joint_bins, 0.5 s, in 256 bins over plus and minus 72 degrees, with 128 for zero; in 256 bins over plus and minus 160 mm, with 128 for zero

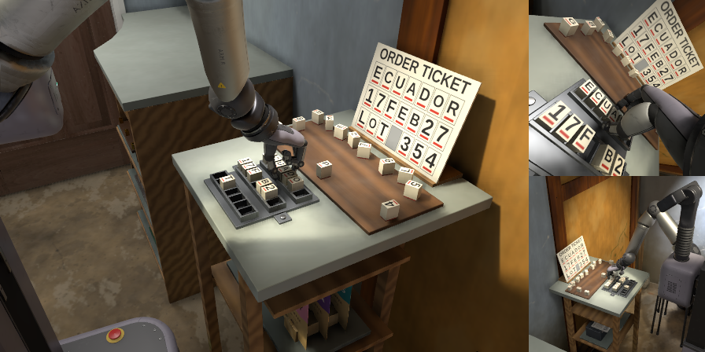R joints 132 17 18 123 31 32 -47, 470 -92 829, 1 0 -100, 100 10 1, 12, tips 12 22 105, 12 57 106, 6 37 56, -8 35 50. Torso joints 729. Base. Camera 210 -701 1261, 28 78 -55, 93 -36 -2

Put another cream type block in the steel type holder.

139 124 126 128 135 117 124 74 128 122 128 128 133 128 128 128 131 128 128 131 128 128 128 128
